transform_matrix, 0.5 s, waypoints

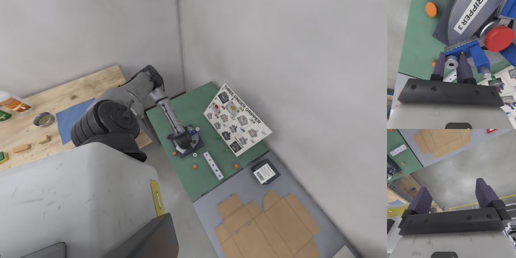R 318 -408 697, 0 0 -100, 0 -100 0, 94. L 207 283 116, 0 0 -100, 82 57 0, 27. Base. Head 70 66. Camera 180 56 918, 14 38 -91, 94 -34 0
right matrix: 1.000 0.000 0.000 0.318 0.000 -1.000 0.001 -0.408 0.000 -0.001 -1.000 0.697; gripper: 0.094
left matrix: -0.570 0.822 0.001 0.207 0.822 0.570 0.004 0.283 0.003 0.003 -1.000 0.116; gripper: 0.027
base: 0.000 0.000 0.000
head: 1.222 1.151

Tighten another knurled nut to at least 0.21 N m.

left matrix: -0.717 0.697 0.000 0.207 0.697 0.717 0.004 0.282 0.003 0.003 -1.000 0.116; gripper: 0.042
